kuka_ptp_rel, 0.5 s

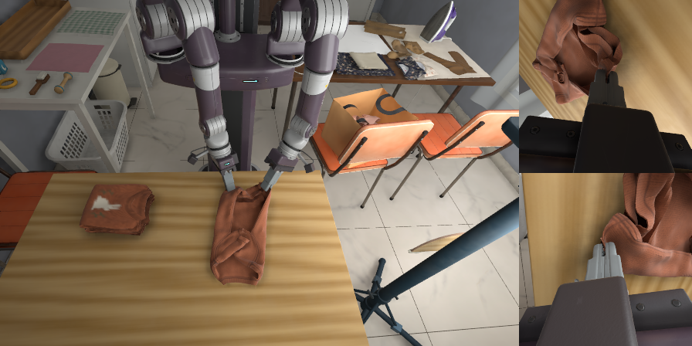R joints -32 24 80 70 0 -18 -81, 372 3 799, 35 21 -91, 85 33 40, 3. L joints 7 24 72 83 -57 -36 -100, 403 120 839, 39 -45 -81, -38 72 -58, 3. Torso joints 774. Base. Camera 900 8 1528, -62 11 -78, 7 99 8

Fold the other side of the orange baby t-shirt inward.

R: PTP_REL {A1 1.47, A2 -4.92, A3 0.60, A4 4.18, A5 0.00, A6 -0.06, A7 -3.73}
R: GRIP(1.5)
L: PTP_REL {A1 0.05, A2 0.15, A3 -0.06, A4 -0.12, A5 -0.08, A6 0.01, A7 0.04}
L: GRIP(1.2)
